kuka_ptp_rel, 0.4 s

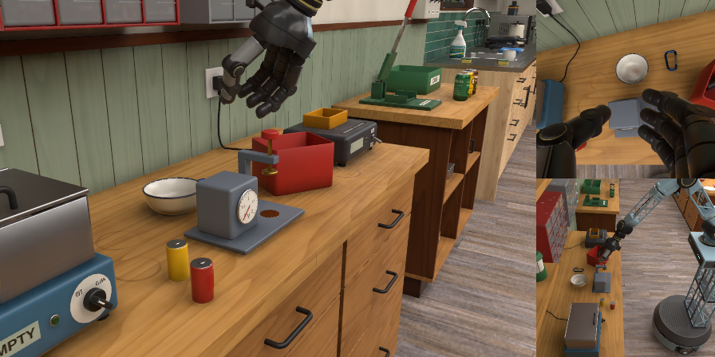R joints -14 38 -9 106 75 9 38, 849 118 259, 53 14 -83, -13 -96 -24, 41, tips 0 -33 176, 30 31 178, 0 31 178, -30 31 178. Torso joints 679. Camera 357 835 402, 49 -81 -33, -85 -52 0

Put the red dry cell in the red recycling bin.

PTP_REL {A1 5.10, A2 -0.13, A3 9.93, A4 1.63, A5 6.61, A6 -7.61, A7 -9.73}
GRIP(41.5)
